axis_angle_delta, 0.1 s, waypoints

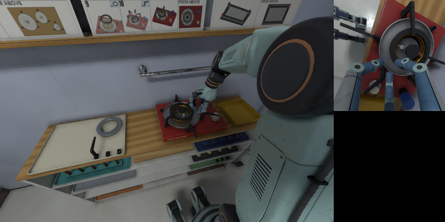R 403 -142 158, 8 22 -97, 95 -31 1, 29, tips 0 -23 146, 19 12 146, -19 11 146. Base. Head -23 45. Camera 58 179 584, 65 -27 -71, -39 -92 0

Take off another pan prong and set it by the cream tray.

position: 0.4 1.9 0.0; rotation: -0.26 -0.05 0.96 5.0; gripper: 3.1; thumb: 0.0 0.0 0.0; index: 0.0 0.1 -0.1; middle: 0.0 0.1 -0.1
base: 0.0 0.0 0.0
head: 0.1 0.0
